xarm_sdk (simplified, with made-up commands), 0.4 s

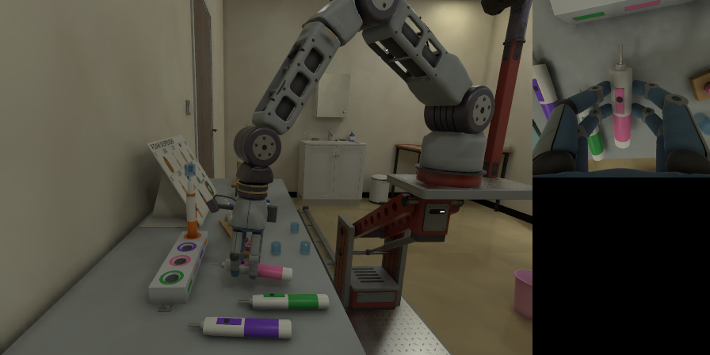R 476 -583 42, 5 -8 -100, -99 12 -6, 23, tips 18 -19 146, 18 20 146, -18 20 146, -18 -19 146. Camera 1013 -575 347, -98 6 -21, 5 100 2
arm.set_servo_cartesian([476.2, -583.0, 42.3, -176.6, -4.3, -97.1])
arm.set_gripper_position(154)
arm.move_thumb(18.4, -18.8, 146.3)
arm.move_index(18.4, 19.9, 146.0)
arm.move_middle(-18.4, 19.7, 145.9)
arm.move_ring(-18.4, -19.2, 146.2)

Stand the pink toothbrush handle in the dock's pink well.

arm.set_servo_cartesian([469.1, -604.2, 77.0, -170.0, -19.5, -95.7])
arm.set_gripper_position(55)
arm.move_thumb(18.4, -5.8, 141.3)
arm.move_index(18.4, 1.1, 138.6)
arm.move_middle(-18.4, 1.1, 139.1)
arm.move_ring(-18.4, -1.6, 139.7)
